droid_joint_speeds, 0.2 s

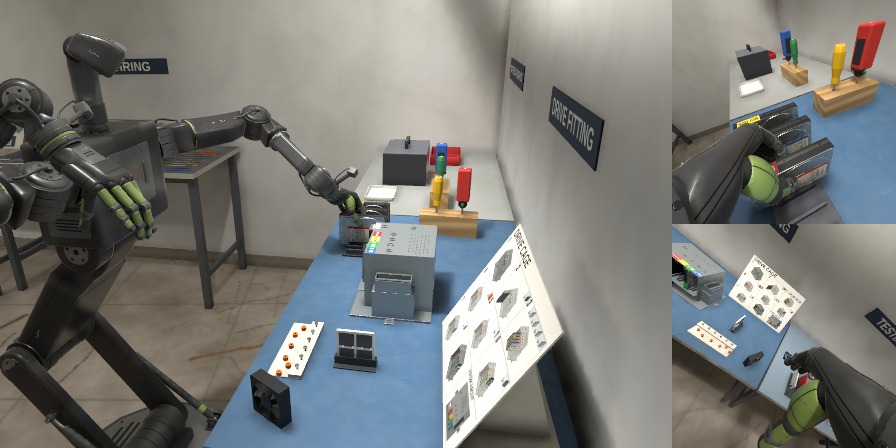R joints 58 102 -15 128 103 -88 34, 310 -367 380, 0 0 -100, 100 0 0, 96, tips 15 -12 123, 21 106 124, 4 106 125, -13 107 122, -28 104 102. L joints 98 56 -125 91 -136 68 -31, 569 456 88, 45 -1 -89, -8 -100 -3, 17, tips 15 -29 124, 21 -62 125, 4 -61 125, -13 -58 122, -28 -58 109. Torso joints 421. Base. Camera 828 -1040 676, -21 91 -37, 98 21 -3

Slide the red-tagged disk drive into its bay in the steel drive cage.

[0.00, 0.00, -0.01, 0.00, 0.00, 0.00, 0.00, 0.00, 0.000, 0.000, 0.000, 0.000, 0.000, 0.000, 0.000, 0.000, 0.000, 0.000, 0.000, 0.000, 0.000, 0.000, 0.000, 0.02, 0.00, 0.00, 0.02, 0.01, 0.02, -0.01, 1.00, 0.016, -0.108, -0.056, -0.001, 0.057, -0.021, -0.001, 0.027, -0.012, 0.000, 0.012, 0.001, 0.000, 0.000, 0.000, 0.000, 0.000, 0.000, 0.00]
